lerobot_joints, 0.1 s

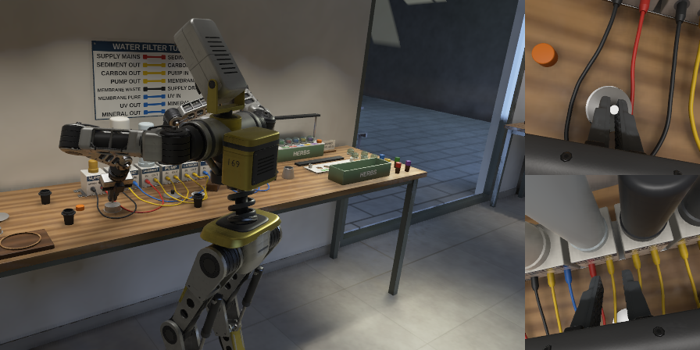R joints 108 39 -120 102 -111 66 -90, 540 -210 162, 46 -16 -87, -33 -94 0, 24. L joints 90 30 -117 101 -128 49 -108, 510 82 52, 47 -16 -87, -33 -94 0, 8. Torso joints 422. Base. Camera -863 1154 727, 52 -80 -31, -82 -56 7
{"right_j1.pos": 108.0, "right_j2.pos": 38.9, "right_j3.pos": -119.7, "right_j4.pos": 102.5, "right_j5.pos": -111.1, "right_j6.pos": 66.2, "right_j7.pos": -90.2, "right_grip.pos": 22, "left_j1.pos": 89.7, "left_j2.pos": 29.7, "left_j3.pos": -117.2, "left_j4.pos": 101.1, "left_j5.pos": -128.1, "left_j6.pos": 49.1, "left_j7.pos": -108.3, "left_grip.pos": 7, "t1.pos": 421.7, "forward.pos": 0.0, "left.pos": 0.0, "turn_left.pos": 0.0}

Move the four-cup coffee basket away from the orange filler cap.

{"right_j1.pos": 108.1, "right_j2.pos": 38.9, "right_j3.pos": -119.6, "right_j4.pos": 102.5, "right_j5.pos": -111.0, "right_j6.pos": 66.3, "right_j7.pos": -90.3, "right_grip.pos": 22, "left_j1.pos": 90.6, "left_j2.pos": 28.6, "left_j3.pos": -118.1, "left_j4.pos": 100.1, "left_j5.pos": -127.1, "left_j6.pos": 48.4, "left_j7.pos": -108.0, "left_grip.pos": 20, "t1.pos": 420.7, "forward.pos": 0.1, "left.pos": -0.1, "turn_left.pos": 0.0}
